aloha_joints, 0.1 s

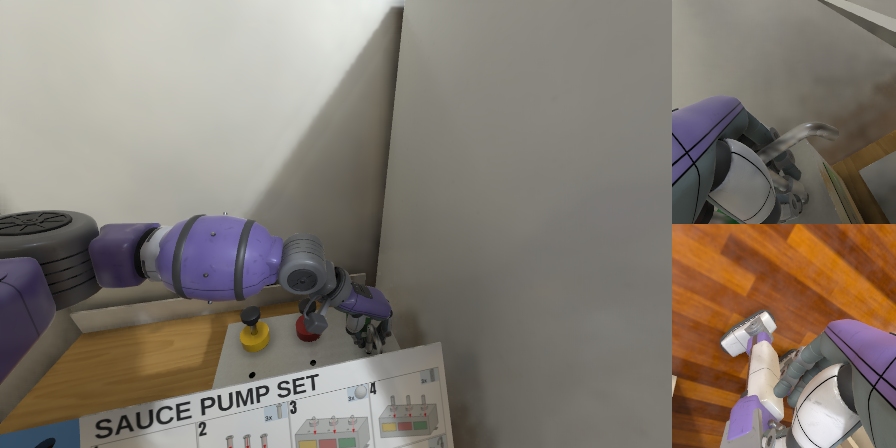R joints -15 23 -25 52 -30 23 -130, -29 -214 472, 75 43 -51, -60 12 -79, 30, tips 15 25 124, 21 69 125, 4 69 126, -12 70 122. L joints 118 42 -101 113 80 -41 11, 472 12 939, 1 -3 -100, -43 90 -3, 8, tips 15 -34 124, 24 -58 125, 6 -56 125, -10 -43 55. Torso joints 419. Base. Camera 180 18 1331, 88 17 -45, 20 -98 0
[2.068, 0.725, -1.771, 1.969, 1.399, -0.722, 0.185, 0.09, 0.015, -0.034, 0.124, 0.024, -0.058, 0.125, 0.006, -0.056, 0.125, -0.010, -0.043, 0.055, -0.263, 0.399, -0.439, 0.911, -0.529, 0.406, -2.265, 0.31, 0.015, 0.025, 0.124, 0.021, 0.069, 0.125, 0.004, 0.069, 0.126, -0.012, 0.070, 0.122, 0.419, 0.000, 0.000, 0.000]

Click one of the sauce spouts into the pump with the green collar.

[2.059, 0.722, -1.774, 1.966, 1.388, -0.716, 0.188, 0.00, 0.016, -0.051, 0.118, 0.021, -0.045, 0.120, 0.006, -0.050, 0.122, -0.010, -0.043, 0.055, -0.264, 0.399, -0.439, 0.911, -0.529, 0.406, -2.266, 0.31, 0.015, 0.025, 0.124, 0.021, 0.069, 0.125, 0.004, 0.069, 0.126, -0.012, 0.070, 0.122, 0.419, 0.000, 0.000, 0.000]
